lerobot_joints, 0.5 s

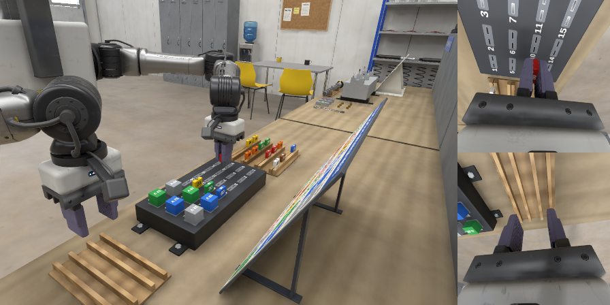R joints 86 39 -81 93 87 -96 55, 564 -197 134, 0 0 -100, 0 -100 0, 40. L joints 88 41 -92 99 88 -87 -32, 543 197 90, 0 0 -100, -100 -1 0, 8. Torso joints 283. Base. Camera 928 -386 409, -49 77 -41, 84 55 3
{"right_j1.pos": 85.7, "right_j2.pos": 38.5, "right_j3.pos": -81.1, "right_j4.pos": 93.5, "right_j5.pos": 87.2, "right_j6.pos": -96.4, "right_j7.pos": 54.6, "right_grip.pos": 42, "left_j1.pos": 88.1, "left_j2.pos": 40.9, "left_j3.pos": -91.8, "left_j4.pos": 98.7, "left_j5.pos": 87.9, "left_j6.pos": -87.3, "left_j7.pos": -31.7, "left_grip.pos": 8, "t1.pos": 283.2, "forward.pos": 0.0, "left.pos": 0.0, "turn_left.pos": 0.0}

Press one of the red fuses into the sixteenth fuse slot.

{"right_j1.pos": 85.9, "right_j2.pos": 38.5, "right_j3.pos": -81.0, "right_j4.pos": 93.5, "right_j5.pos": 87.4, "right_j6.pos": -96.6, "right_j7.pos": 54.6, "right_grip.pos": 42, "left_j1.pos": 87.7, "left_j2.pos": 29.6, "left_j3.pos": -91.6, "left_j4.pos": 101.2, "left_j5.pos": 87.4, "left_j6.pos": -87.6, "left_j7.pos": -17.9, "left_grip.pos": 0, "t1.pos": 280.4, "forward.pos": -0.1, "left.pos": 0.0, "turn_left.pos": 0.0}
